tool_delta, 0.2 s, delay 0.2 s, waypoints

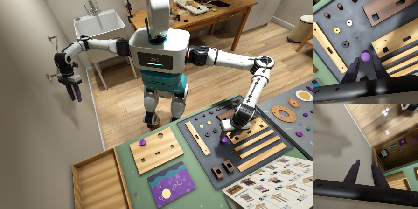R -575 705 585, -10 94 -33, 96 0 -28, 40. L 333 822 345, 0 100 0, 100 0 7, 44. Base. Camera 906, -7 81 59, 100 8 0

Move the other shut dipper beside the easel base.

R500500500500500500500 L500500540500499500500 B499500500
